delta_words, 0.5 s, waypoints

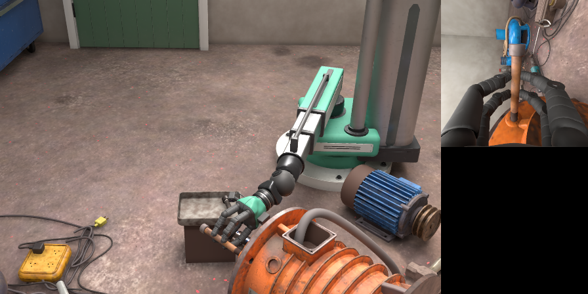R -7 899 1047, -70 24 -67, 13 97 21, 9, tips 18 -10 146, 18 15 146, -18 13 145, -18 -12 145. Camera 1184, 0 51 86, 100 1 0

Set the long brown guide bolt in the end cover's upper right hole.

R right 0 tipaway 0 open 7t500496500i500504501m500504501r500496501
